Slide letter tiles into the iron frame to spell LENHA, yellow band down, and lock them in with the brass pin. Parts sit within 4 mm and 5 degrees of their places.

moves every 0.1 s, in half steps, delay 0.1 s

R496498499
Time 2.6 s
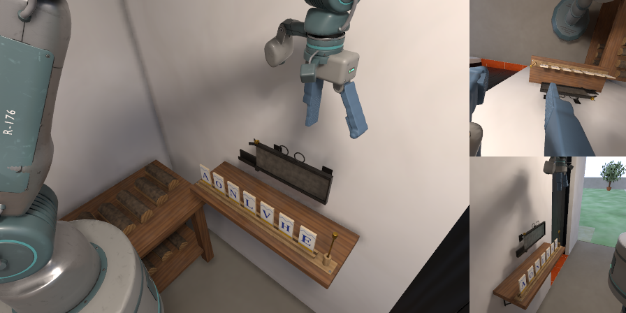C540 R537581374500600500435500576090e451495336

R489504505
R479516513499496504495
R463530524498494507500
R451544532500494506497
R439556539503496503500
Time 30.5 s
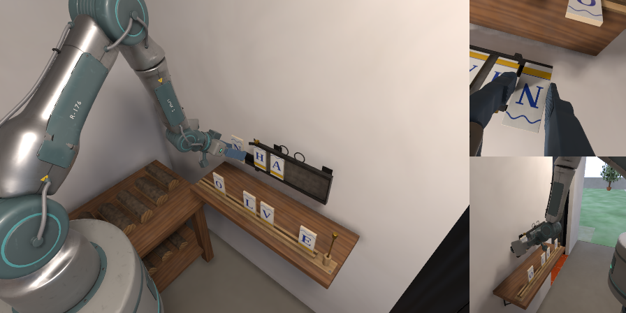C540 R487656452555564553430500572054e438524390

R525500526502500499500
R525506526
R516514518501500498500
R507522504
R508518491
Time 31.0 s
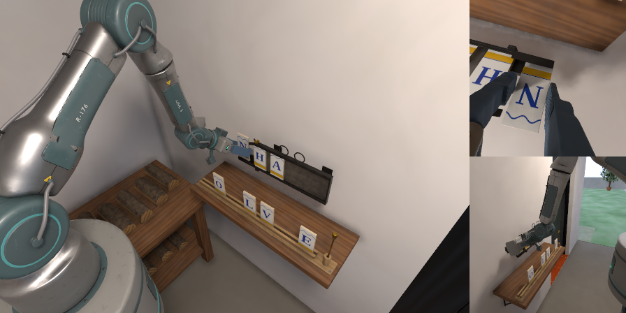C540 R492659458556563554430501572054e441530392

R515510481
R523502474
R529500470
R534498467
R533498465
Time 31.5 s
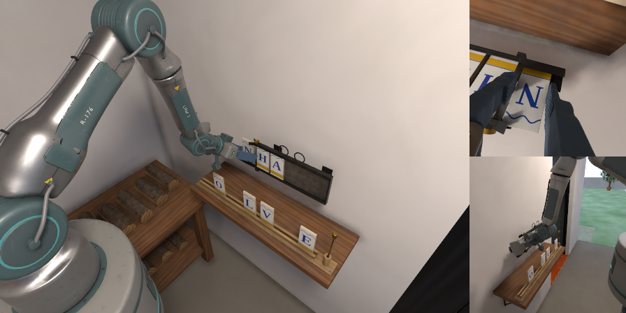C540 R498661452556563554430501572054e447530390

R535498464
R535498464
R529498470
R521498479500500500510
R509498489500500500506
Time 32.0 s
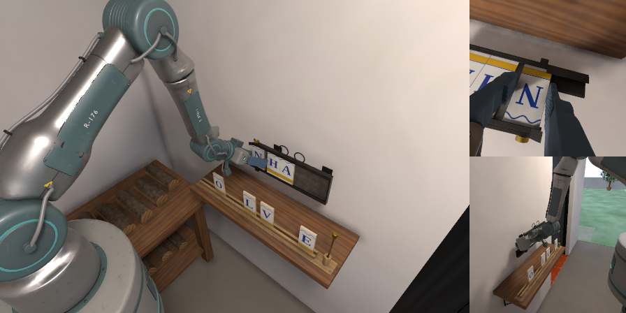C540 R506661445556563554430501571054e453530386

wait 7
R499496498
hold
hold
hold
R488498487
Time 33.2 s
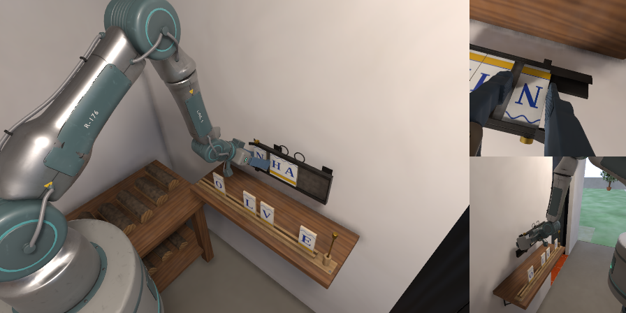C540 R507661445556563554430501572060e453530385

R476498470
R476500442
R488504418
R513512404
R535516402
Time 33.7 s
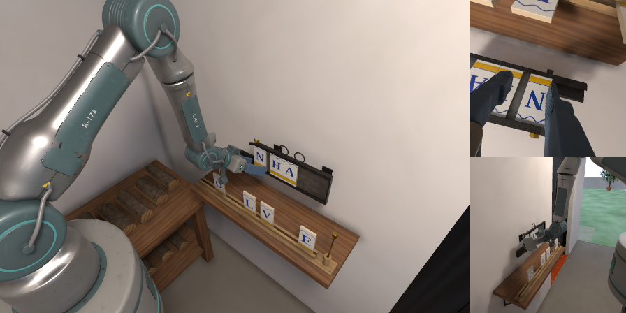C540 R503662432556563554430501571060e457528381

R548518402501500502500
R549518399
R549518399
R547516400500502500500
R548516402
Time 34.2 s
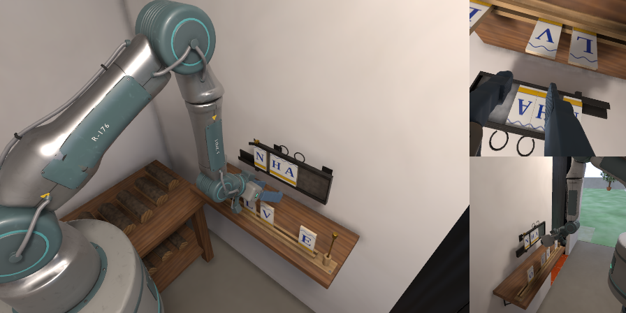C540 R516667406555563554430500571060e476532364

R548518402
R548518402
R544520403
R539536415498500501500
R532556432
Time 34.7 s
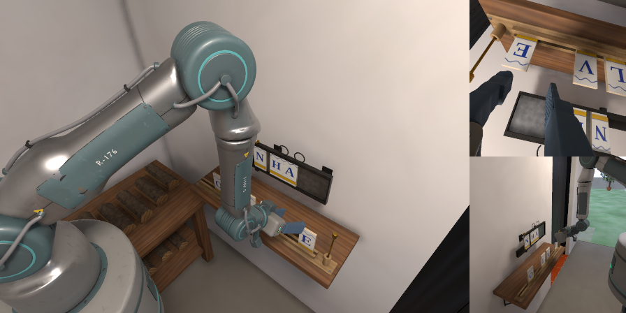C540 R529673380555564554430500572060e491539342

R517566461
R506562486500502500500
R498544499
R496528499
R498510499
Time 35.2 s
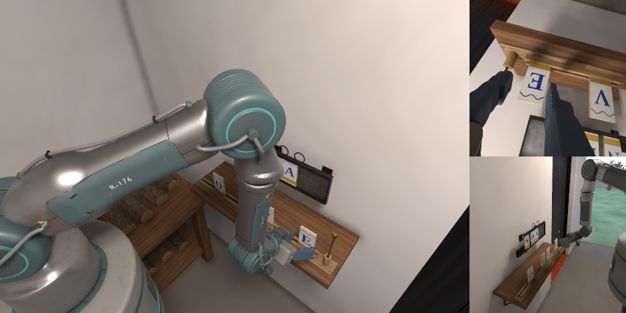C540 R533688373555564554430500572060e498553338

hold
hold
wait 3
R496498501
R497498503
hold
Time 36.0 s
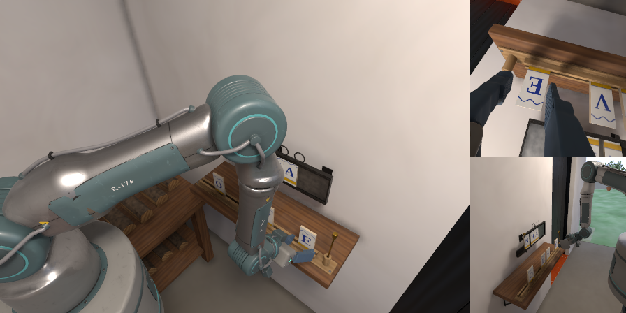C540 R533689373555564554430500572060e498553338

hold
hold
R502504506
R508514512
R515522521
R518526526
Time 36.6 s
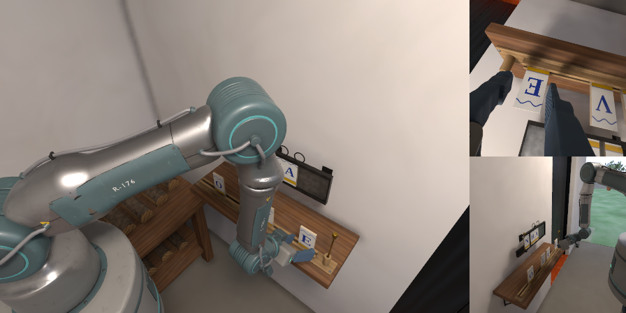C540 R534692375555564554430500572060e498556340

R517522522
R513514517
R510508512
R507504508
R503500503498500501500
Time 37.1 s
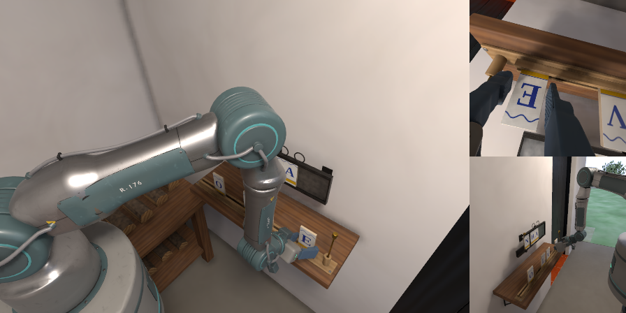C540 R539697380555564554430500572060e498561343

hold
R498496501500500500500
hold
R498498501500500500482
hold
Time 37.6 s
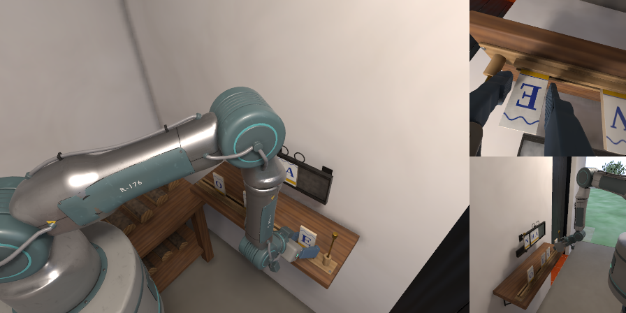C540 R539697380555565553430500572060e498561344

hold
hold
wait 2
R498480499
R498460501
R502428506
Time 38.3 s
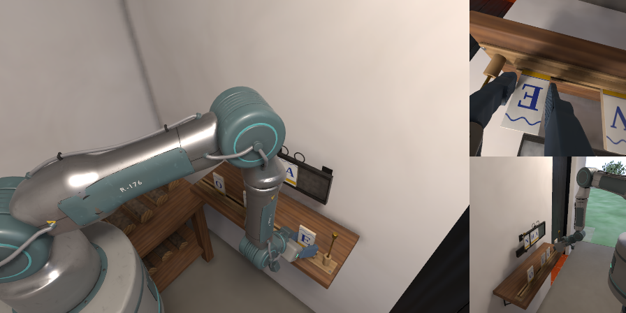C540 R539695380555565553430500572054e497557343

R508406512
R518396524
R519400536
R502414556
R475430570
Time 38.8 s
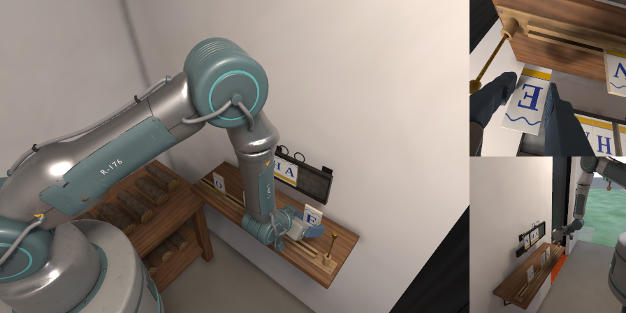C540 R543671386555565553431500572054e487535346

R447454581
R431474582
R424486581
R424488580
R424486580
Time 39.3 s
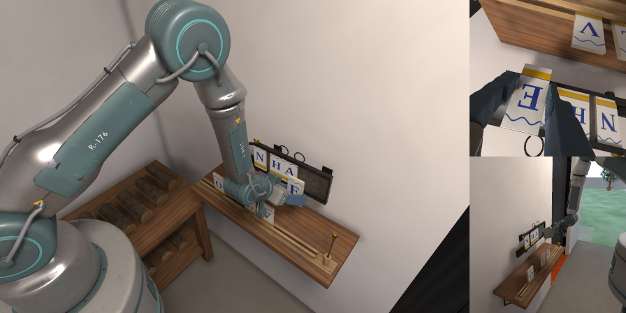C540 R528663407555565553431500572054e474528363

R424484580
R426484581
R426486581
R426486581
R426486579501498502500
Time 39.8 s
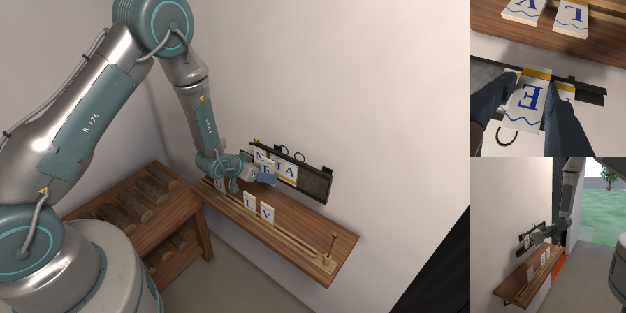C540 R508660429555565553431500572054e456525379

R427484576
R430486573
R440488564
R451490551
R466492533
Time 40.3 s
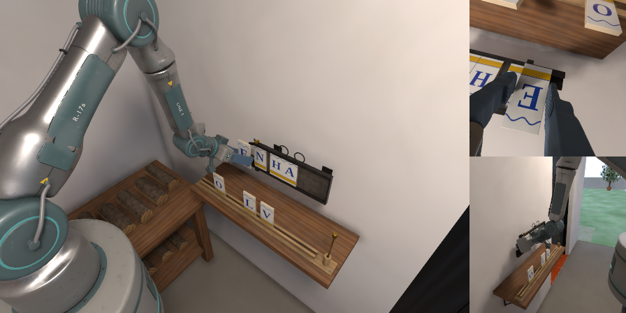C540 R490657448554565553430499572054e440524389

R481492518
hold
R498496499
hold
hold
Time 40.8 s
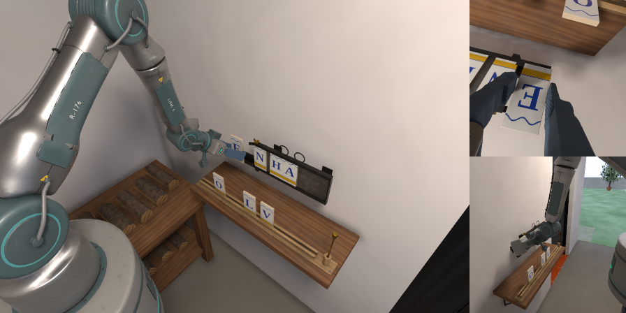C540 R486656452554565554430499571054e438524390

hold
hold
R503496495
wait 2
R499498496
hold
R501498498
R509496508499500498500
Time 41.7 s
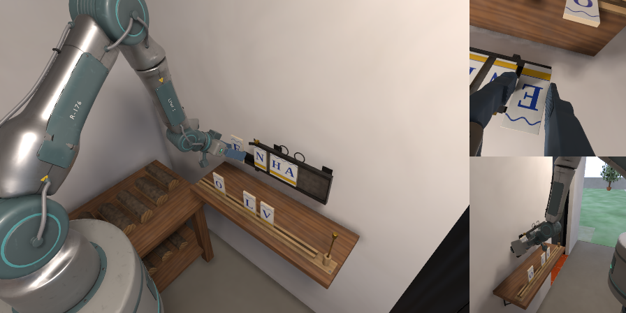C540 R486656452554565553430499571054e439524390

R518496518
R525500526501502498500
R527506525
R517516516501500498500
R507522502
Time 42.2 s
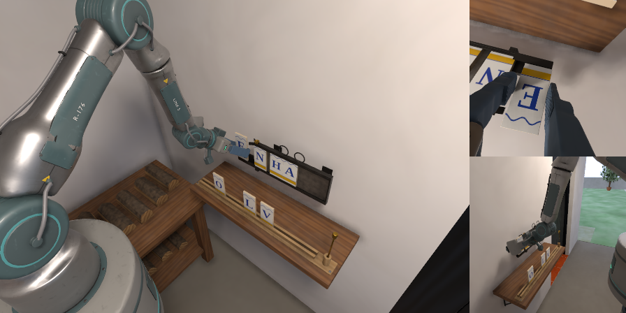C540 R492658458555564553431500572054e441528392

R508518491
R516510483
R523502474
R528498468
R531498465
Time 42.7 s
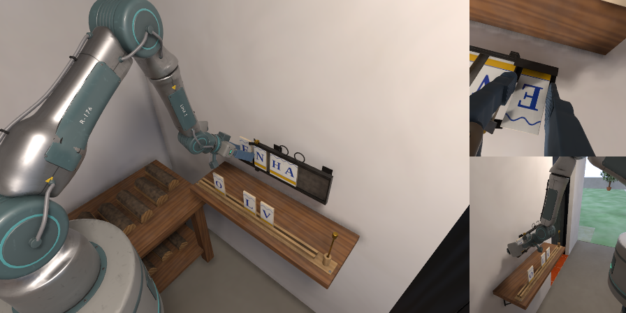C540 R496662455555564554430500572054e445531391

R534498467
R536498462
R535498462
R529498470
R519498480500500500510
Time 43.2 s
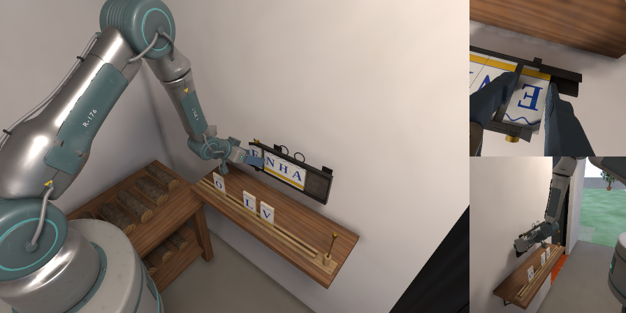C540 R505662447555564554430500572054e452530386

R509498489500500500506
hold
hold
hold
hold
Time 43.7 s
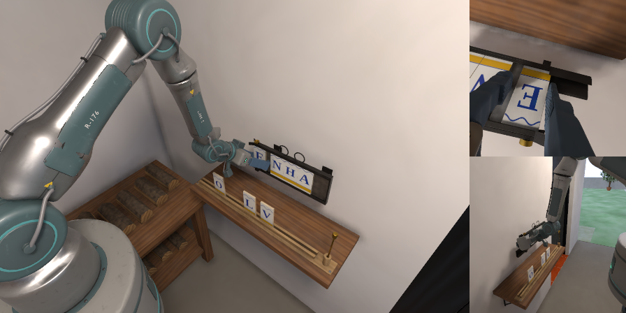C540 R507662445555564554430500572060e453530385

hold
hold
R490496488
R477498473
R462502451
R453510435
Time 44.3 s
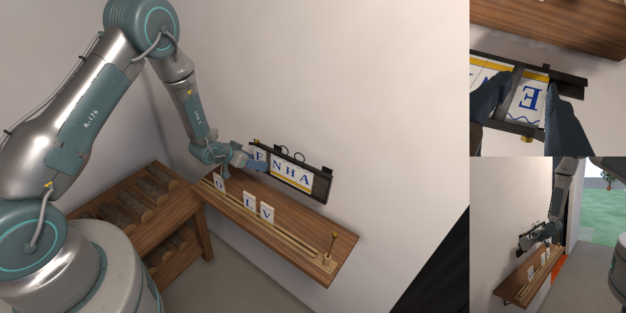C540 R502662440555564554430500572060e453529385

R451522423
R456534417
R460542416498502501500
R464546421
R471558438
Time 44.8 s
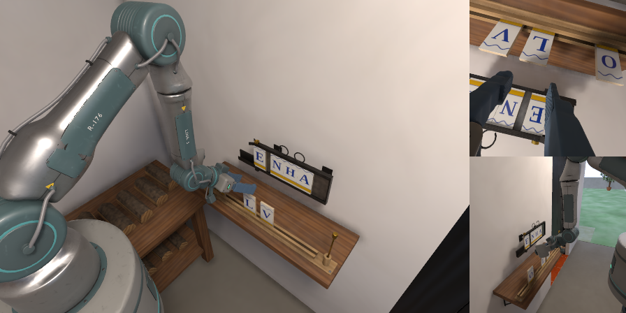C540 R492670421555564553431500572060e455533386

R480570456
R489568476
R495556489
R497538497
R499522496
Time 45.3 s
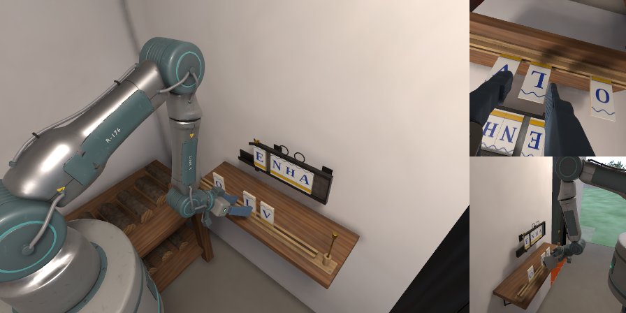C540 R488687413555564553431500572060e462553392

R499508498
hold
hold
hold
R504506505
R510514512
